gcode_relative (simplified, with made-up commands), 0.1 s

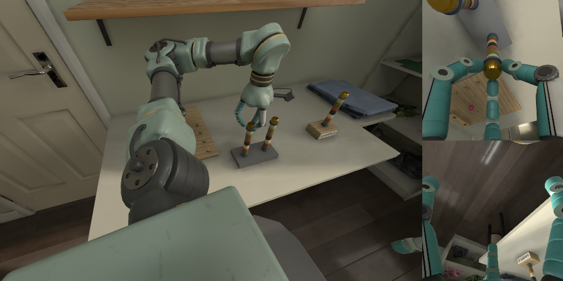R 451 -34 227, 0 0 -100, 0 100 0, 142, tips 0 -82 147, 71 41 147, -71 41 147. L 344 417 194, 0 0 -100, -6 -100 0, 28, tips 0 22 145, 19 -11 146, -19 -11 146. Base. Head 67 46. Camera 56 77 551, 26 64 -72, 92 -38 0

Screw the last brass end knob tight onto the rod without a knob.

T2 G91 G1 X0.2 Y-0.4 Z9.4 A0.1 B-0.3 C0.0 S31.1
T2 M100 (thumb) 0.0 1.0 0.6
